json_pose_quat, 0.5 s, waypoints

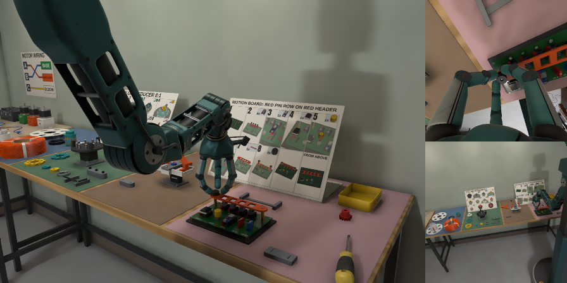R 557 120 64, 3 1 -100, -78 -62 -3, 17, tips 0 -6 146, 17 10 154, -21 12 153. Base. Camera -105 -471 414, 72 66 -24, 67 -74 -2
{"arm": {"position": [0.557, 0.120, 0.064], "rotation": [0.013, -0.901, 0.433, -0.011], "gripper": 0.017, "thumb": [0.000, -0.006, 0.146], "index": [0.017, 0.010, 0.154], "middle": [-0.021, 0.012, 0.153]}, "base": [0.000, 0.000, 0.000]}

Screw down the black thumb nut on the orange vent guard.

{"arm": {"position": [0.540, 0.114, 0.065], "rotation": [-0.001, -0.888, 0.460, -0.002], "gripper": 0.025, "thumb": [0.000, -0.022, 0.152], "index": [0.019, 0.011, 0.153], "middle": [-0.019, 0.011, 0.152]}, "base": [0.000, 0.000, -0.001]}
